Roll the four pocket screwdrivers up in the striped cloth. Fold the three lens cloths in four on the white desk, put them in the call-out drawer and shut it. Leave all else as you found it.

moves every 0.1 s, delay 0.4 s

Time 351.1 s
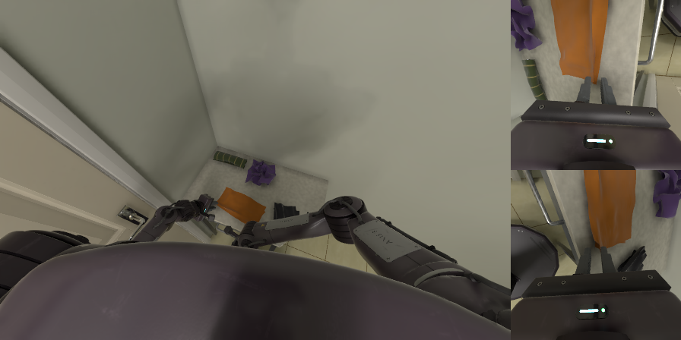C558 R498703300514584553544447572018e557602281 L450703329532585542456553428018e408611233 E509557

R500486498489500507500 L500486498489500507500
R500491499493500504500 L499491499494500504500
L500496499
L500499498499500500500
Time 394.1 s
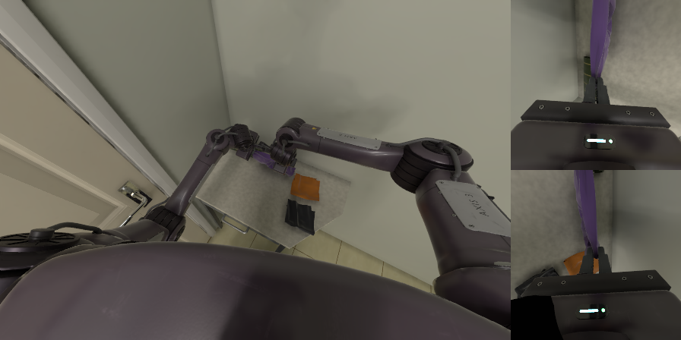C558 R533651356519588544541452577008e584567295 L497651373516588544458547422002e439615279 E509557

R502499498
R502495498e500493501 L499495501e503494501
R501487499e499485501 L498487501e503486501
R501479498e499480500 L498479500e501479503
R501475498e500478500 L498475500e502477504
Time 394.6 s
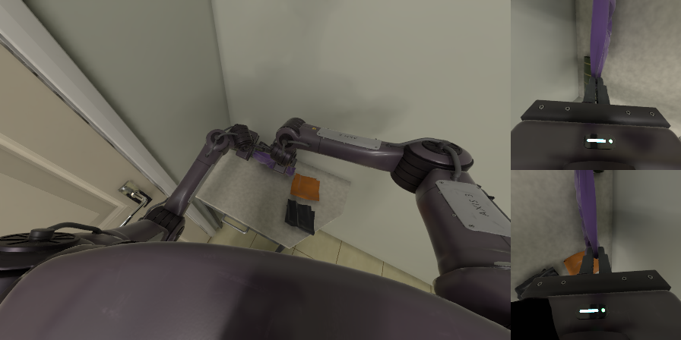C558 R533651356520588544541452577008e584567295 L497650373516588545458547423002e438615279 E509557

R501475498e500478500 L498475500e502477504
R502478498499500500500e500479500 L499477501e501477505
R502480498e500480500 L499479501e501478505
R502482499e499481500 L499482501e500479504
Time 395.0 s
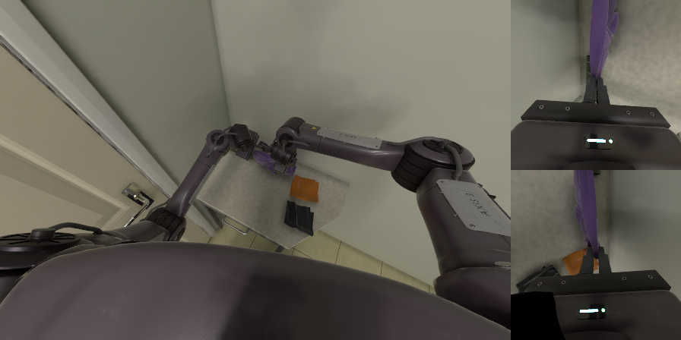C558 R533650356519588544541452577008e584567295 L497650373516588545458547423002e439615278 E509557

R502487498e498484500 L499487500e497478504
Re498491500 L498494500e497485504
hold
hold
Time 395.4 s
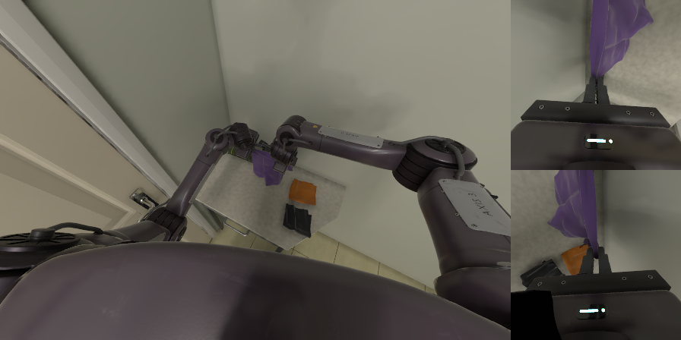C558 R533649356519588544541452577008e584566295 L497649373516588545458547423002e440615278 E509557

hold
hold
hold
hold
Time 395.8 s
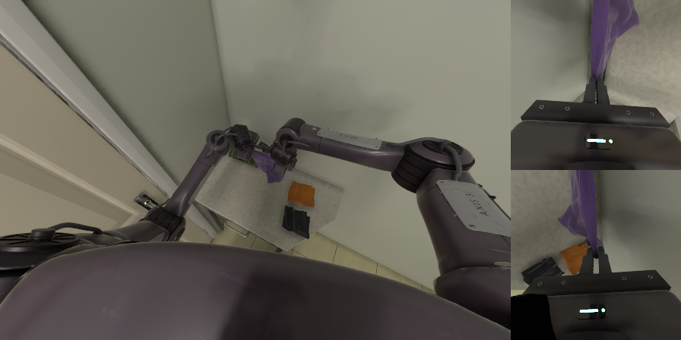C558 R533651356519588544541452578008e584567295 L497651373516588545458547423002e439615278 E509557

hold
hold
hold
hold
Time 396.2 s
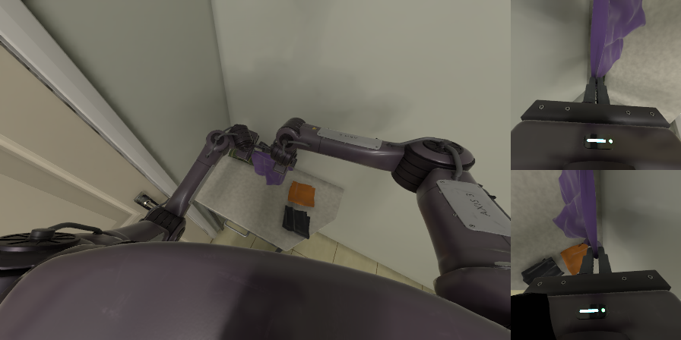C558 R533651356519588544541452578008e584567295 L497651373516588545458547423002e439615278 E509557

hold
hold
hold
hold
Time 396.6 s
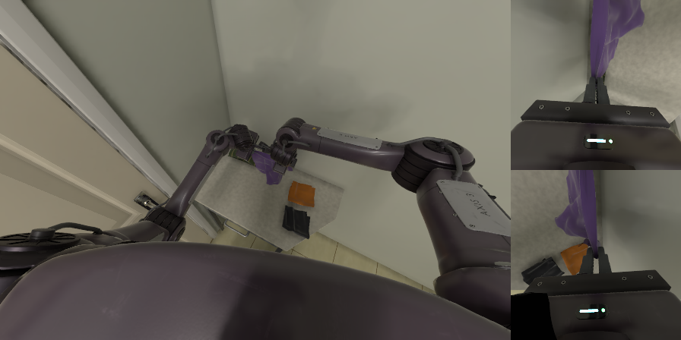C558 R533651356519588544541452578008e584567295 L497651373516588545458547423002e439615278 E509557

hold
hold
hold
hold
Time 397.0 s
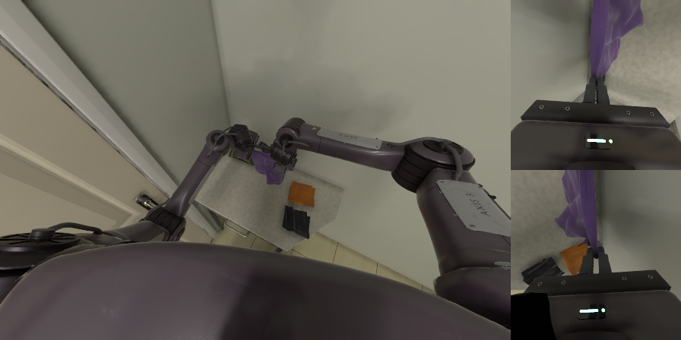C558 R533651356519588544541452578008e584567295 L497651373516588545458547423002e439615278 E509557

hold
hold
hold
hold
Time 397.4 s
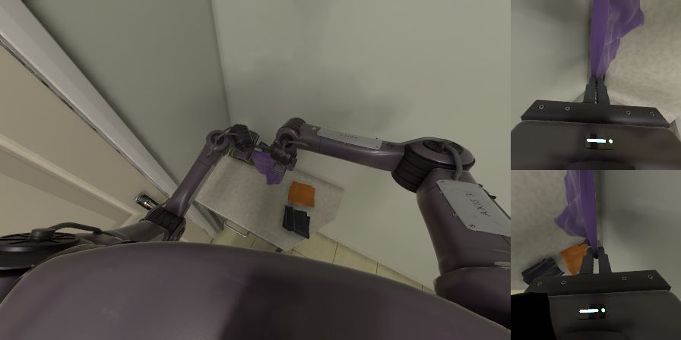C558 R533651356519588544541452578008e584567295 L497651373516588545458547423002e439615278 E509557

hold
hold
hold
hold
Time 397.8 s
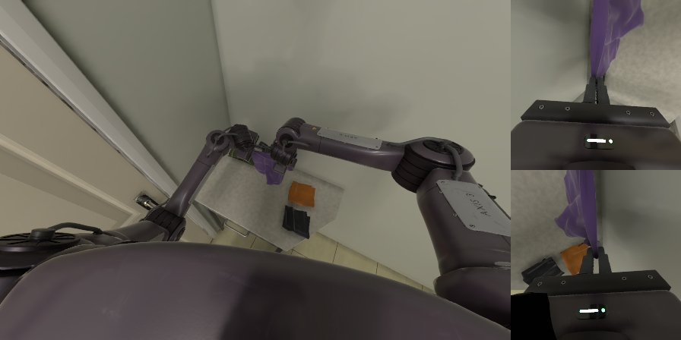C558 R533651356519588544541452578008e584567295 L497651373516588545458547423002e439615278 E509557

hold
hold
hold
hold
